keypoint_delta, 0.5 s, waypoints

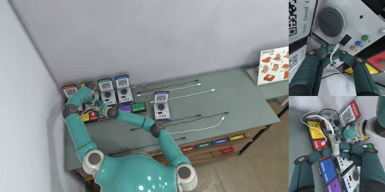R -355 1202 792, -62 55 56, 11 -64 76, 12, tips 0 -17 129, 12 12 131, -12 12 130. L -478 1322 918, -34 94 7, 65 29 -71, 0, tips 0 3 143, 12 -12 147, -12 1 143. Base. Camera 1388, -1 80 59, 100 1 0

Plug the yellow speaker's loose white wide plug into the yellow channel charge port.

R500500500501492509499506491t500505498i500496498m500496498 L500498501503500495497498501t500475483i500527486m500516490 B500500500
